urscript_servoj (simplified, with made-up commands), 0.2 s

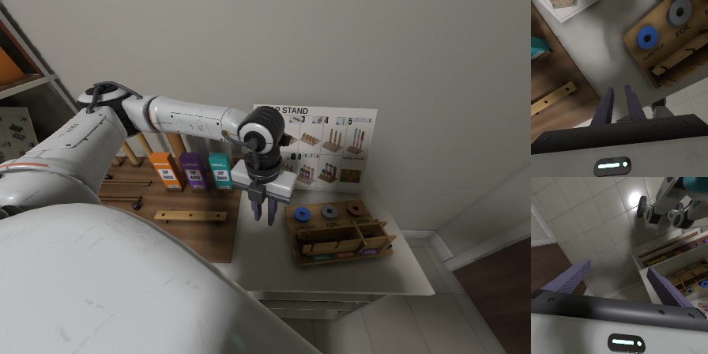R joints -1 116 21 111 -58 97 -152, 340 -390 311, 0 0 -100, 0 100 0, 128. L joints 87 53 -87 129 -92 91 87, 348 190 118, 1 -1 -100, 20 -98 1, 26. Torso joints 353. Base. Head 34 45. Camera 138 46 525, 59 39 -71, 56 -83 0
right: servoj([-0.0173, 2.0301, 0.3677, 1.9361, -1.0129, 1.6978, -2.6489])
right: rq_move(0)
left: servoj([1.5181, 0.9266, -1.5183, 2.2484, -1.5981, 1.5902, 1.5236])
left: rq_move(204)
set_torso([0.353])
set_base([0.000, 0.000, 0.0000])
set_head([0.5927, 0.7861])

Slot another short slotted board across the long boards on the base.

right: servoj([-0.0176, 2.0313, 0.3680, 1.9372, -1.0133, 1.6973, -2.6478])
left: servoj([1.5010, 1.1287, -1.5089, 2.3545, -1.5983, 1.5892, 1.3230])
set_base([0.000, 0.000, -0.0001])
